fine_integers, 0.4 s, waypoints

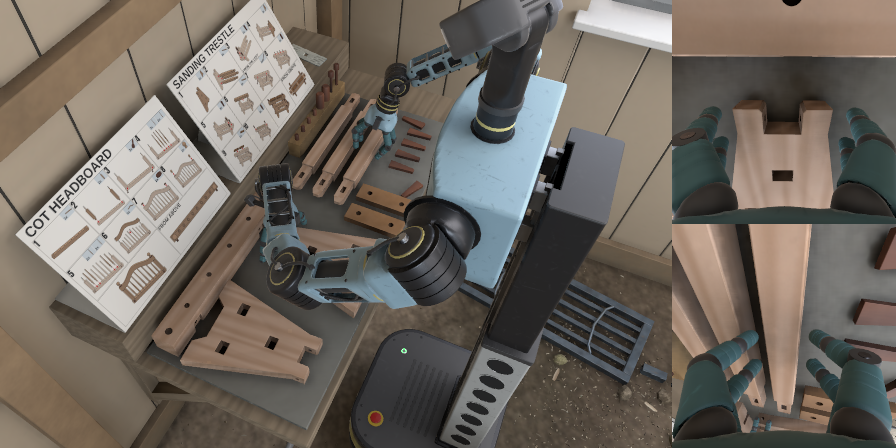R 394 -375 51, 21 22 -95, -98 1 -21, 52, tips 19 -34 131, 19 34 131, -19 34 131, -19 -34 131. L 465 3 42, -1 1 -100, -1 -100 -1, 112, tips 19 72 128, 19 -72 128, -19 -72 128, -19 72 128. Base. Camera -4 701 1201, 26 -55 -80, -91 -42 0
39359,-37533,5060,-20239,19896,48,5203,1857,-3439,13087,1857,3384,13138,-1857,3383,13138,-1857,-3394,13138,46504,344,4177,-31343,172,149,11170,1855,7194,12760,1857,-7175,12756,-1857,-7179,12754,-1857,7190,12788,0,0,0

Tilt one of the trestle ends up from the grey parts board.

39380,-37504,3828,-20248,19899,-16,5240,1857,-3403,13038,1857,3447,13078,-1857,3447,13078,-1857,-3446,13078,46419,407,2911,-31365,181,89,11170,1855,7200,12757,1857,-7179,12755,-1857,-7180,12754,-1857,7199,12739,-15,3,0
